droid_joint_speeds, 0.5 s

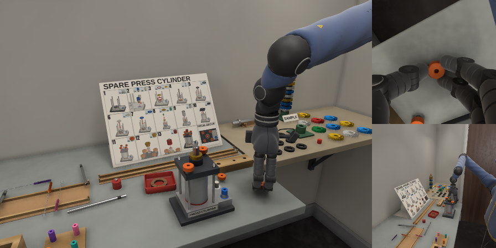R joints 131 34 -111 136 -68 26 43, 516 -108 825, 0 0 -100, -84 54 0, 12, tips 0 -18 176, 15 17 177, -15 16 178. Torso joints 386. Base. Camera 56 308 1234, 86 -36 -36, -39 -92 -2

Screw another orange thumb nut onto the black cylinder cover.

[0.23, -0.01, 0.10, -0.13, -0.08, 0.33, -0.08, 1.00, 0.000, 0.000, 0.000, 0.000, 0.000, 0.000, 0.000, 0.000, 0.000, -0.003, 0.000, 0.000, 0.000]
